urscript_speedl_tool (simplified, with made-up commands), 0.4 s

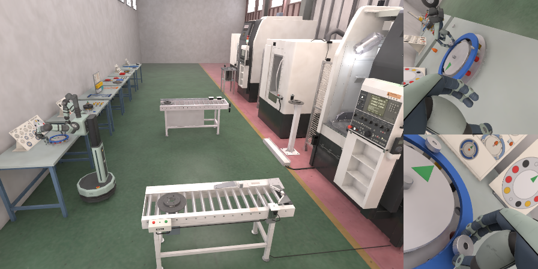R -1992 1397 3094, 0 100 -1, -100 0 8, 23, tips 11 21 104, 20 56 105, 5 56 105, -9 36 47. L -1951 1336 2652, 0 100 0, 13 0 -99, 35, tips 12 -16 104, 20 -63 105, 5 -63 105, -8 -34 55. Base. Camera 2307, 1 41 91, 100 -1 0

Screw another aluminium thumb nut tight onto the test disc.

right: speedl(in_tool([0.000, 0.001, -0.001, 0.00, -0.01, 1.48]), a=5)
right: rq_move(231)
right: set_thumb([0.004, 0.001, 0.001])
right: set_index([-0.001, -0.003, 0.000])
right: set_middle([0.000, 0.000, 0.000])
right: set_ring([0.000, 0.000, 0.000])
left: speedl(in_tool([0.000, 0.003, 0.000, 0.00, 0.00, 0.00]), a=5)
left: rq_move(145)
left: set_thumb([0.000, 0.000, 0.000])
left: set_index([0.000, 0.000, 0.000])
left: set_middle([0.000, 0.000, 0.000])
left: set_ring([0.000, 0.000, 0.000])
set_base([0.000, 0.000, 0.000])
